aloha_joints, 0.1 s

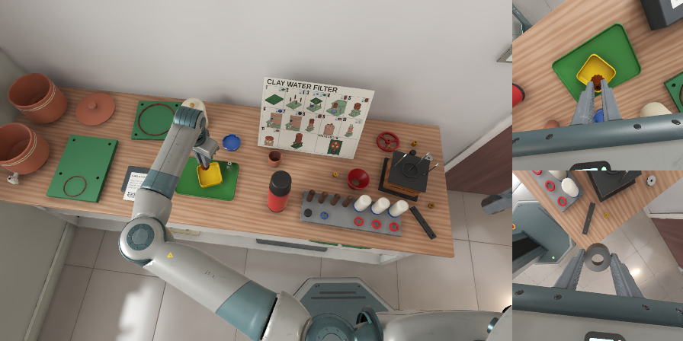R joints 109 63 -90 137 108 -95 40, 403 -292 978, 0 0 -100, 57 -82 0, 49. L joints 84 66 -87 82 88 -87 -13, 610 552 829, 0 0 -100, 50 87 0, 13. Torso joints 611. Base. Camera 140 375 1827, 40 0 -92, -1 -100 0
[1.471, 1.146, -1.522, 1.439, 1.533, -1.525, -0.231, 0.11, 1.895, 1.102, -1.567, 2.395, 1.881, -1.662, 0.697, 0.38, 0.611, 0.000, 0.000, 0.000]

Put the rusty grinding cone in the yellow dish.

[1.404, 1.139, -1.528, 1.433, 1.512, -1.450, -0.229, 0.00, 1.897, 1.102, -1.566, 2.395, 1.884, -1.663, 0.697, 0.30, 0.612, 0.000, 0.000, 0.000]
